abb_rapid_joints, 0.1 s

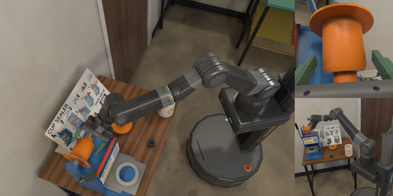R joints -10 60 37 21 37 -70, 907 137 353, 67 34 -66, 73 -46 50, 96. Torso joints 483. Base. Camera 742 548 1296, -12 -52 -84, -98 21 1
MoveAbsJ [-10.0,59.8,37.4,21.1,37.4,-70.4], vmax, fine, tool0;
g_MoveTo 95.8;
Set_torso [483.4];
Set_base [0.0,0.0,0.0];

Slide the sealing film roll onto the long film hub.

MoveAbsJ [-9.1,54.4,43.6,22.4,37.2,-72.1], vmax, fine, tool0;
